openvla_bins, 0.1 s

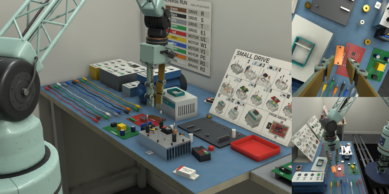R 38 10 1865, -3 95 30, -68 20 -71, 40. Base. Camera 734, -3 -94 -34

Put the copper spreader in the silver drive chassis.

128 128 128 128 128 128 58 128 128 128
